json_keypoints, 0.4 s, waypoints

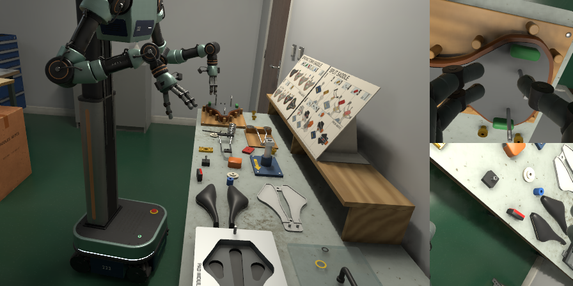R 380 -301 208, 55 -11 -83, 68 -51 52, 126, tips 0 -75 146, 12 74 147, -12 74 147. L 403 345 148, 8 2 -100, -31 95 0, 31, tips 0 24 145, 12 -24 147, -12 -24 147. Base. Camera 653 -1438 557, -11 92 -38, 98 15 9
{"right": {"points": [313.2, -287.8, 307.0, 329.7, -263.1, 169.7, 429.4, -337.9, 245.9], "thumb": [0.0, -74.9, 145.6], "index": [11.5, 73.7, 146.7], "middle": [-11.5, 73.7, 146.7]}, "left": {"points": [393.8, 343.0, 267.8, 395.3, 369.9, 148.1, 411.1, 321.0, 148.3], "thumb": [0.0, 24.3, 145.4], "index": [11.5, -24.5, 146.5], "middle": [-11.5, -23.9, 146.5]}, "base": [0.0, 0.0, 0.000]}

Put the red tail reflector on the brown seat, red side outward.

{"right": {"points": [313.1, -287.7, 306.7, 329.8, -263.0, 169.4, 429.4, -337.8, 245.8], "index": [11.5, 73.6, 146.8], "middle": [-11.5, 73.6, 146.8]}, "left": {"points": [397.1, 333.0, 277.3, 412.2, 358.8, 158.5, 445.0, 322.4, 165.0], "thumb": [0.0, 23.8, 145.5], "index": [11.5, -22.4, 146.1], "middle": [-11.5, -21.9, 146.0]}, "base": [-0.1, 0.0, 0.000]}
